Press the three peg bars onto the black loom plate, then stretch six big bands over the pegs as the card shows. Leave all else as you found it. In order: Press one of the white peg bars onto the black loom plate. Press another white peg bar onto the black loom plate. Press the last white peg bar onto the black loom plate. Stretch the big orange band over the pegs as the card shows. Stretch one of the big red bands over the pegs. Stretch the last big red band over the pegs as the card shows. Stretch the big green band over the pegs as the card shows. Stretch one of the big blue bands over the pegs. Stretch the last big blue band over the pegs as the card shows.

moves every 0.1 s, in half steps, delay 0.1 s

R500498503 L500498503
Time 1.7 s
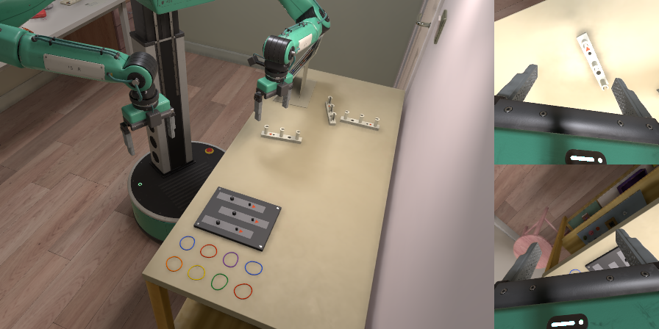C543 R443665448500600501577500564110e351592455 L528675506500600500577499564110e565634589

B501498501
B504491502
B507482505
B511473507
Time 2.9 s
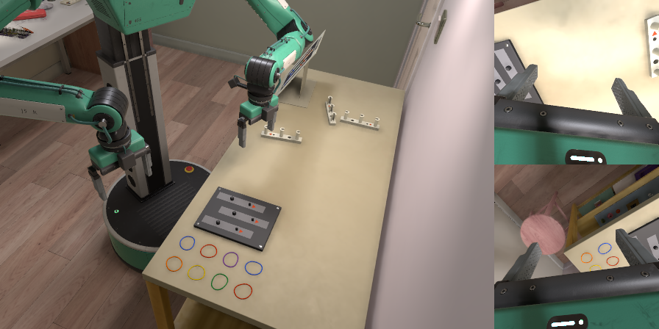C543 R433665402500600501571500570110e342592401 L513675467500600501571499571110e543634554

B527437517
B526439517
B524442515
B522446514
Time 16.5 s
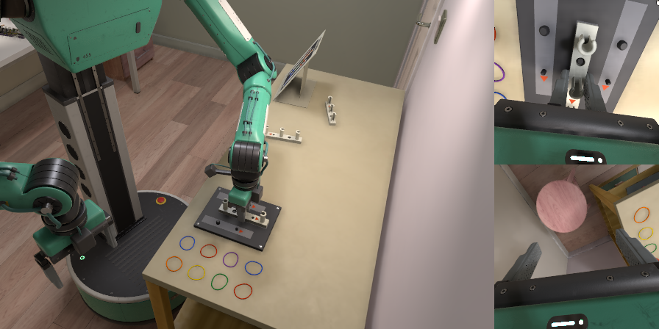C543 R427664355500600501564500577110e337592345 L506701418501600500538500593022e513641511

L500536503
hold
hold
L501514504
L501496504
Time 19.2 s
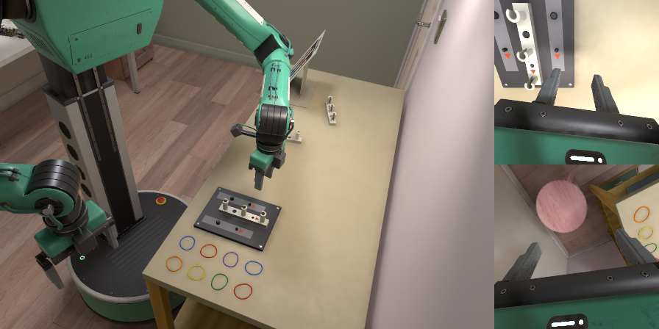C543 R428665355500600501564500577110e337592345 L521685438497600503555499584046e526632530

L564500589505524506500
L566500591505524506500
L567500592504524505500
L564500592505524504500e514458560
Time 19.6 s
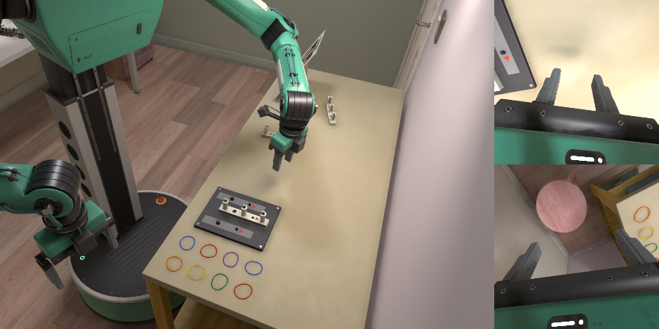C543 R428665355500600501564500577110e336592345 L535685457493599508569499572046e531625546

L562500593506526505500
L562498593506526505500
L559500596505524504500
L556500598505524504500
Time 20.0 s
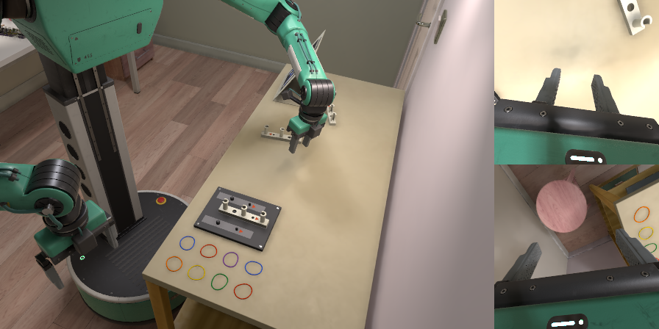C543 R428665355500600501564500577110e336592345 L549685477491599513582500558046e533616559

L554500599507524502500
L552498599507524502500
L550498600507526502500
L549500602507526502500
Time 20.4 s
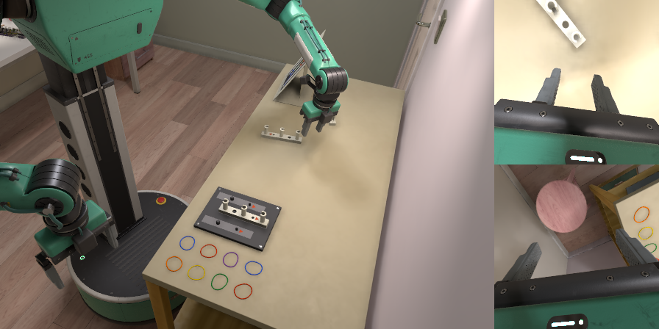C543 R428664355500600501564500577110e336592345 L561685498492598519591500542046e532608571

L549500602508524501500
L549498602507524499500
L547498600506524501500
L547498600507524502500
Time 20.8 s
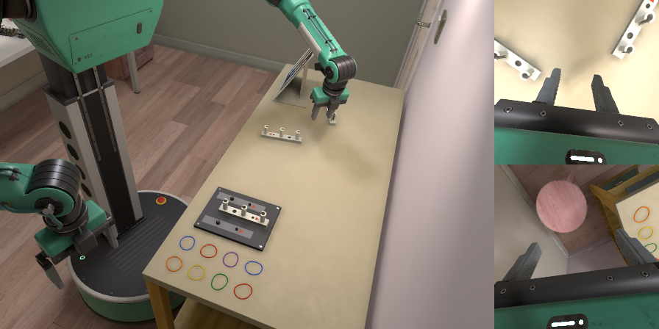C543 R428664355500600501564500577110e337592345 L573685520495597525597499524046e530601581

L546498598508524501500
L544498592507522499500e496474521
L538498582506520501500e496476518
L532498567506516501500
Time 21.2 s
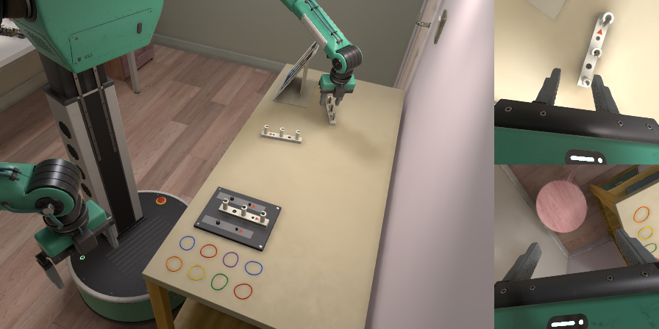C543 R428664355500600501564500577110e337592345 L584686543499595531600500505046e528593589

L524498550504512499500
L516498533502510499500
L507498522
L501498512
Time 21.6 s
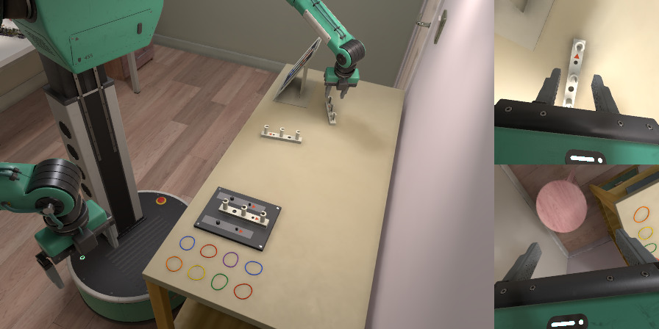C543 R428664355500600501564500577110e337592345 L589686552501594533600500497046e527592590

hold
hold
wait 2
L498498497
L496498495
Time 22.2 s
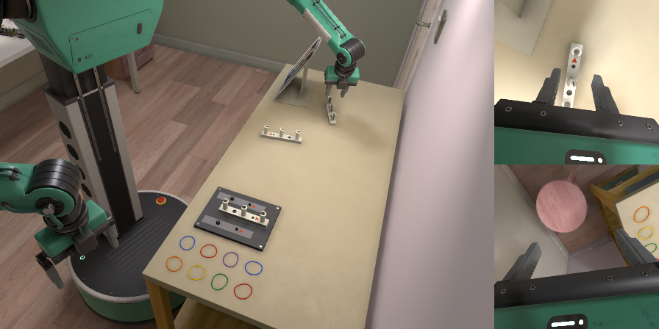C543 R428664355500600501564500577110e337592345 L589686553501594533600500496046e527592591

hold
hold
hold
L496506495501502502500
L493518488
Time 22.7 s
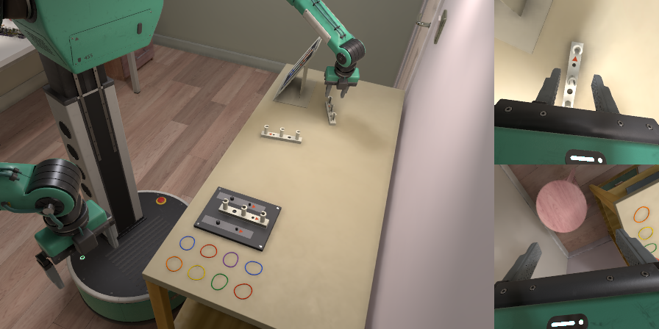C543 R428664355500600501564500577110e337592345 L589686553501594534600500496046e527592591

L492536483502500499500
L492550483
L494556489
L498554497
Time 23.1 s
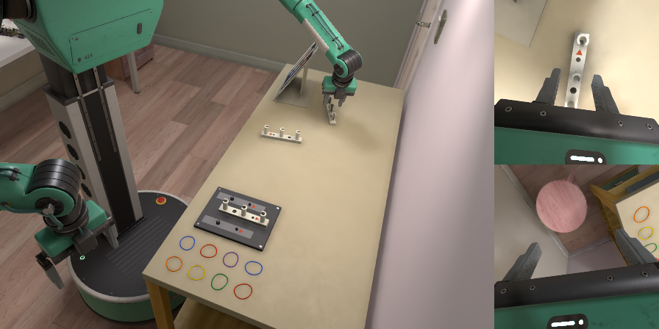C543 R428665355500600501564500577110e337592345 L588696549501594535600500496046e528599586

L498542501
L497526502
L497510500500500500500
hold
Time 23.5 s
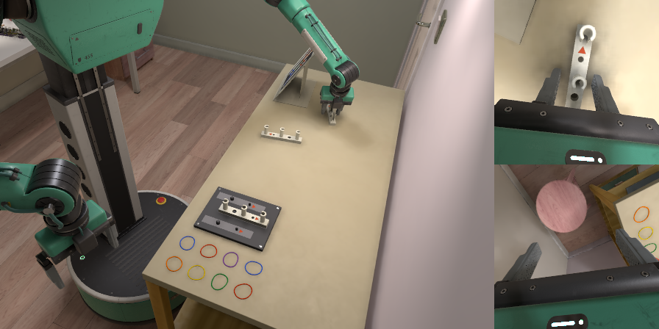C543 R428664355500600501564500577110e337592345 L588703549501594534600500496046e528603583

hold
L498496501500500500466
L498498501
hold
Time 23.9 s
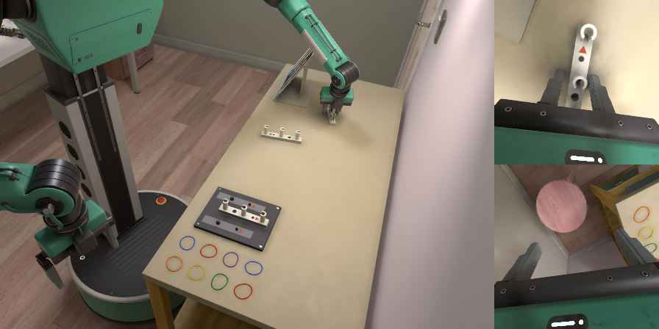C543 R428664355500600501564500577110e337592345 L588703549501594535600501496022e528603583

hold
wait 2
L500482500
L499462498
L494434495499502498500
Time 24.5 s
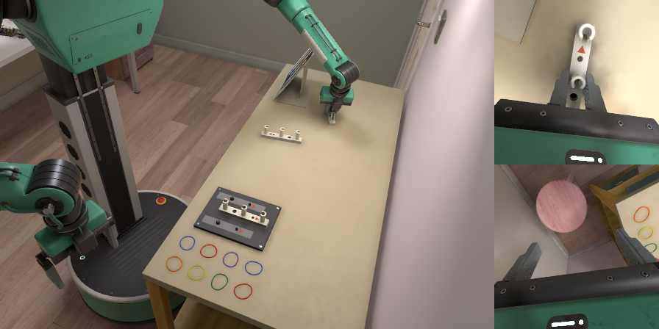C543 R428665355500600501564500577110e337592345 L588702549501594535600501496022e528602584

L485420484500508500500
L468436459500520500500
L450464432500532500500
L441484417500540500500
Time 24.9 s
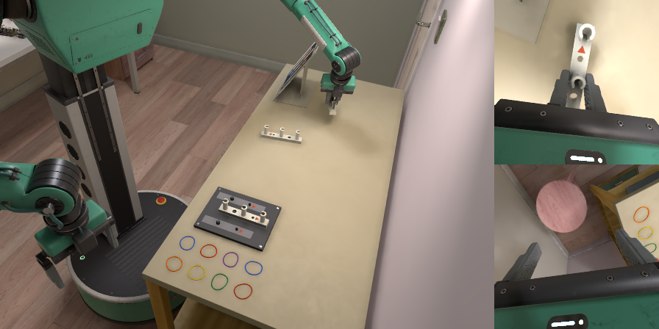C543 R428664355500600501564500577110e337592345 L585688545504594534599500488022e528595589

L437494409500542500500e510510480
L434498409501542502500
L436498411500542500500
L436500411500542500500
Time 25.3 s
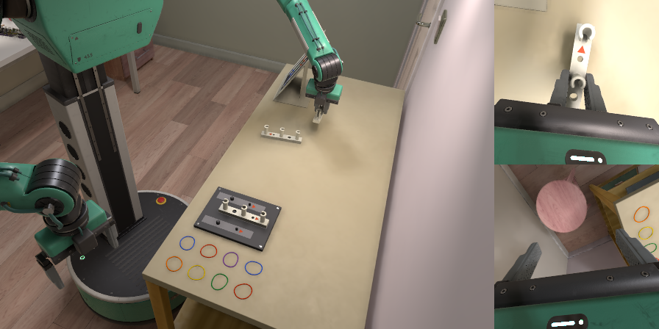C543 R428664355500600501564500577110e337592345 L572686526514594532591500459022e529596586

L436498411500542500500
L434498409500544500500
L434500409500544500500
L434500409500542500500
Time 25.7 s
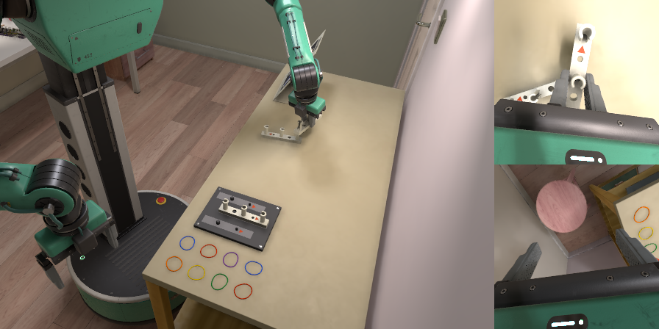C543 R428665355500600501564500577110e337592345 L558686507524594526573500432022e531603579

L436498411500542500500
L436498411500542500500
L434498409498542501500e512530435
L433498410498542501500
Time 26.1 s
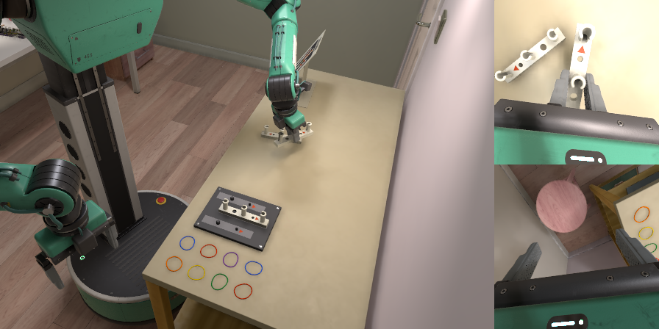C543 R428665355500600501564500577110e337592345 L544687487531594518548501412022e533611567

L434498409500542500500
L434500409500542500500
L433498410500542500500
L433498410500542500500
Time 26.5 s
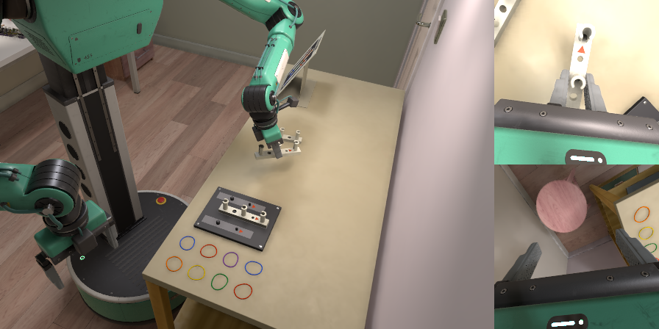C543 R428665355500600501564500577110e337592345 L530687467534594507518501402022e534618551

L433498410498544501500
L434498409497542500500
L434500412499542498500
L440506423500538500500
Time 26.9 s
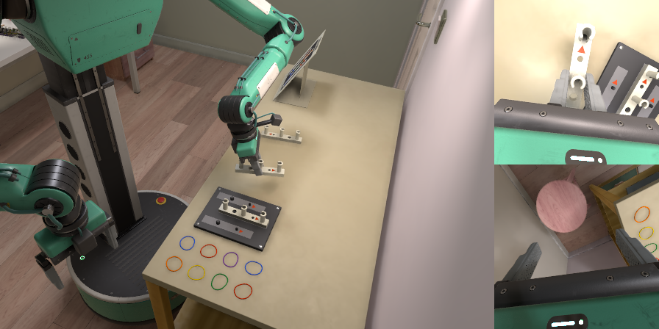C543 R428665355500600501564500577110e337592345 L516687447535594496486501401022e533623534

L450516435498532501500
L467532460498520501500
L484540482500510500500
L495534496
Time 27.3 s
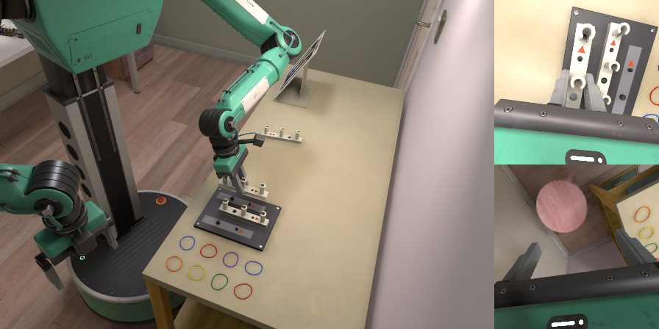C543 R428665354500600501564500577110e337592345 L505691433533594488464501407022e530626521

L498520501
L500508503
hold
hold
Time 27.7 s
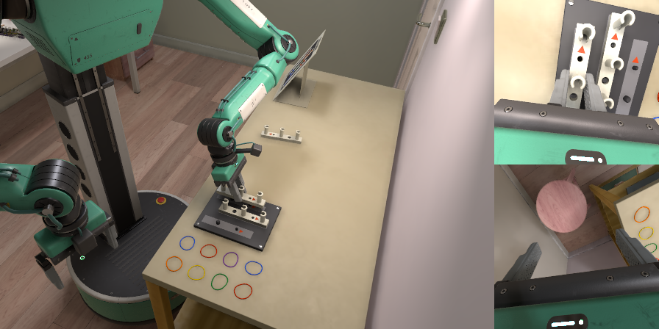C543 R428665355500600501564500577110e337592345 L504696432533594488462501407022e528628520

hold
hold
L501498504
L502498506
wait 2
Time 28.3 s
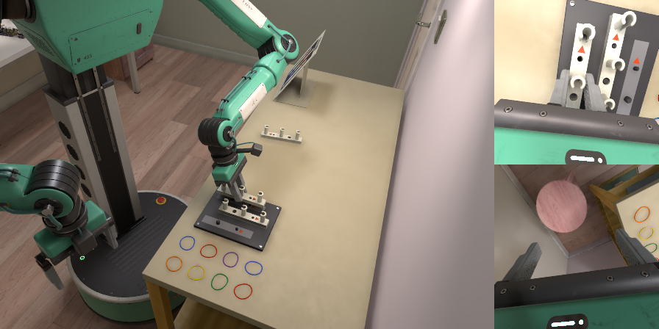C543 R428665355500600501564500577110e336592345 L505696432533594488462501407022e528628520

hold
L500504500
L499512498
L497518500
L498518501
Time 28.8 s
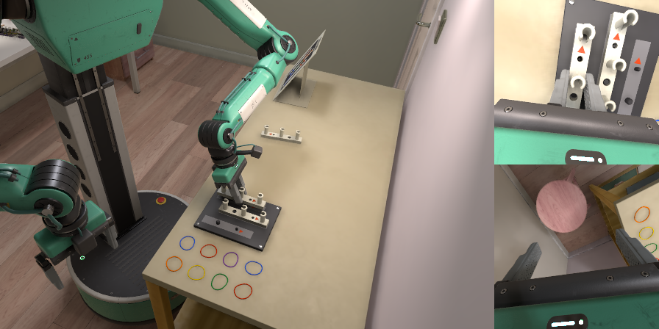C543 R428665355500600501564500577110e336592345 L504698432533594488462501407022e528628520

L500518503
L500518503
L500520503
L500526503
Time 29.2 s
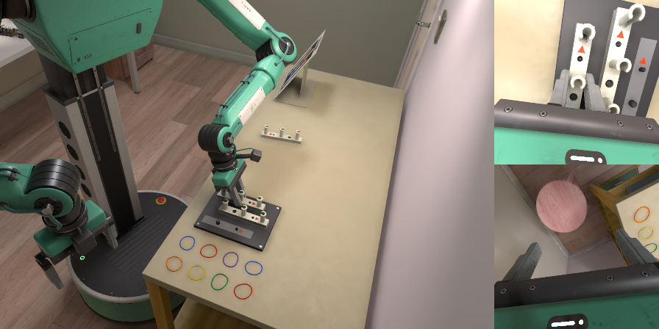C543 R427664355500600501564500577110e337592345 L504701432533594488462501407022e527630520

L500530503
L500534503
hold
L500536503
hold
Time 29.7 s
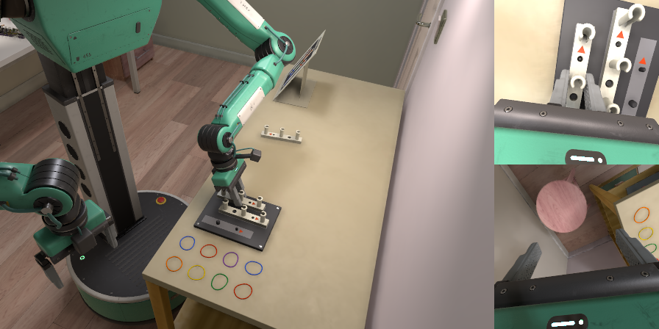C543 R427665355500600501564500577110e337592345 L504701432533593488463501407022e527630519

hold
L500514503
L500498503
L500494503
hold
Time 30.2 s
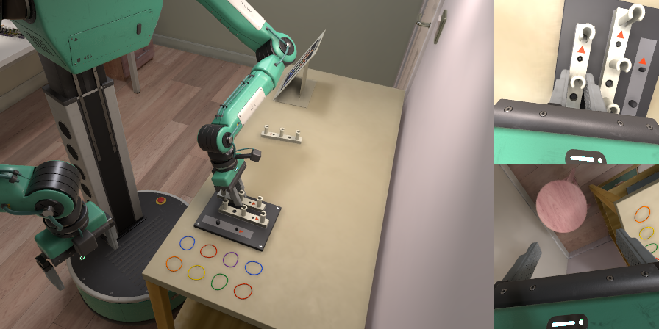C543 R428665354500600501564500577110e337593345 L504701432533593488463501407022e527630520

hold
hold
L498496501498500501512
L498498501
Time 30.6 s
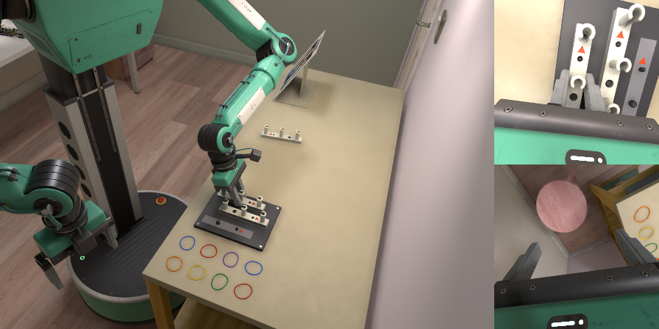C543 R427664355500600501564500577110e336592345 L504701432533593488463501407022e527630520

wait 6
L500500503
hold
hold
hold
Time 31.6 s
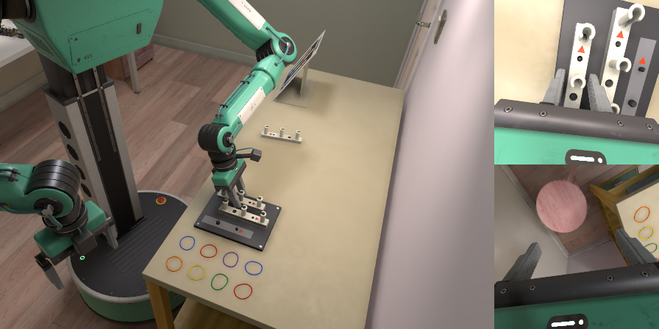C543 R428665355500600501564500577110e337592345 L504701432533594487463501407034e527630520

L500482503
L500464503
L500446503
L505436509
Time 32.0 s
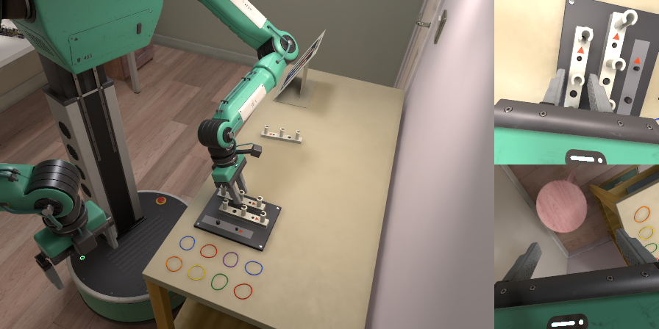C543 R428665355500600501564500577110e337592345 L504696432533594487463501407034e528629520

L516440533501498504500
L529458564503496508500
L541478585503496510500e529460584
L548492597503494513512
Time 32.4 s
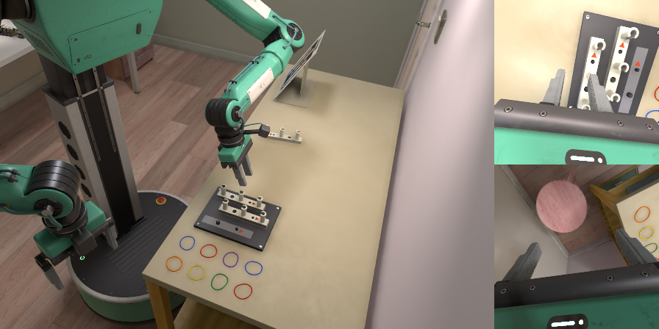C543 R428665355500600501564499577110e337592345 L510685443529595489464500407034e535620532

L549498602505494514500
L546500601505494514500
L547500600504494512500
L549500602504494512500
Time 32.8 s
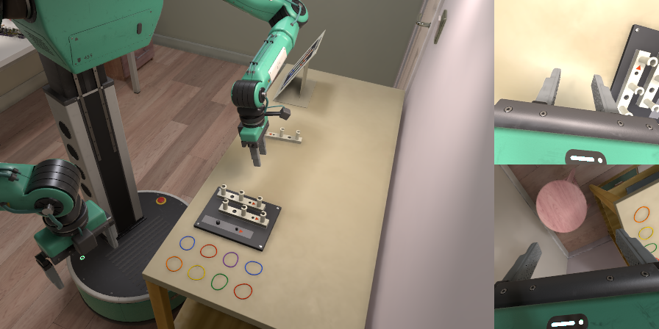C543 R428665355500600501564500577110e336592345 L521685465519598493469500405046e537611555

L549498602503494513500
L547498600503494513500
L547500600504494512500
L546500598504494512500
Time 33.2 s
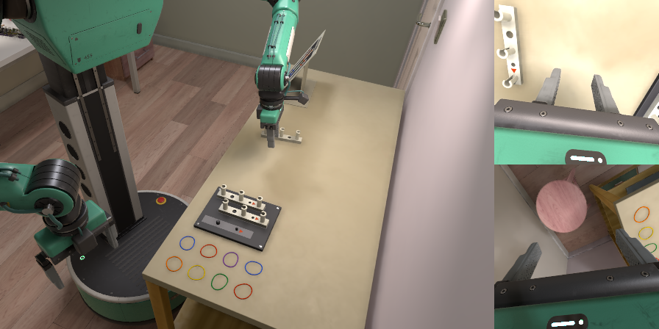C543 R428664355500600501564500577110e336592345 L530685484511599496472499404046e535602571

L543498591504494512500
L538498582503496510500
L530498565503496508500
L524498550502496506500
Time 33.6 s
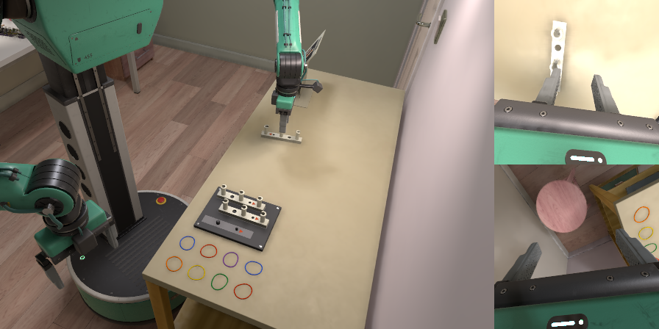C543 R428664355500600501564500577110e337592345 L539685502503600499476500403046e531592586

L514498535501498504500
L509498521
L503498510501500502500
hold
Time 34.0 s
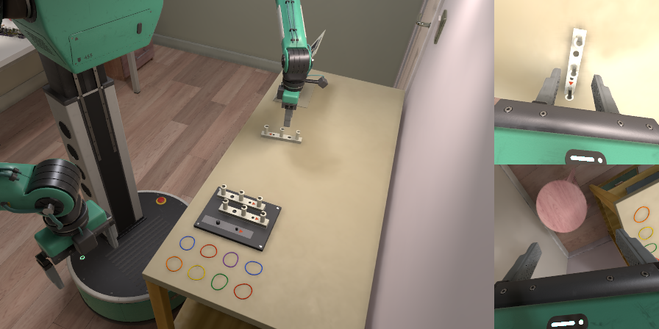C543 R428664355500600501564500577110e337592345 L542685509500600500477500403046e528588591

hold
hold
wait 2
L496498498
hold
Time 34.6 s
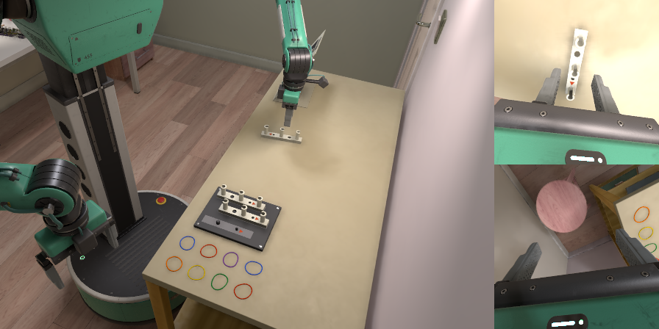C543 R428664355500600501564500577110e337592345 L542684509500600500477500403046e528588591

hold
hold
L492510503
L488522507
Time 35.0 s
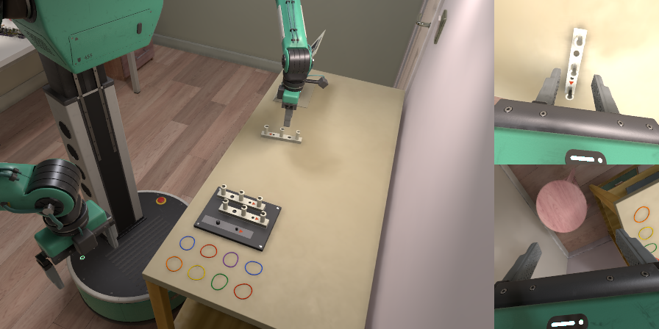C543 R428664355500600501564500577110e337592345 L542685508500600500477500403046e528588590

L483542508
L483556508500498497500
L488562507
L494558502500500500500
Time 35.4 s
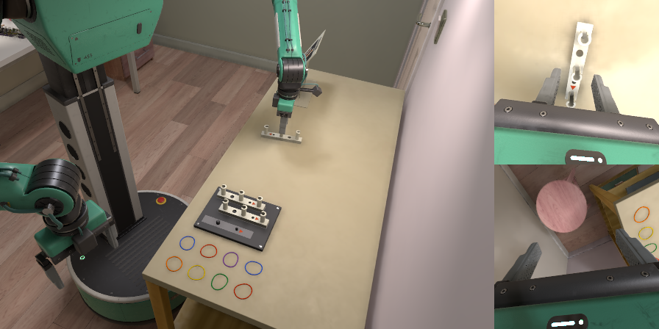C543 R428664355500600501564500577110e337592345 L539696510501600500478501402046e528593588

L498544501
L498528501
L498512501
hold
